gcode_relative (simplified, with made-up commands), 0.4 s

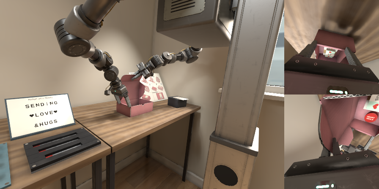R 526 -117 235, 59 56 -58, -72 3 -70, 9. L 469 5 81, -2 -44 -90, 100 -4 -1, 92. Base. Camera -147 540 299, 65 -74 -19, -75 -66 5

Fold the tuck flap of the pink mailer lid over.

T1 G91 G1 X49.9 Y-3.9 Z-27.4 A-2.0 B-31.3 C0.4 S8.1
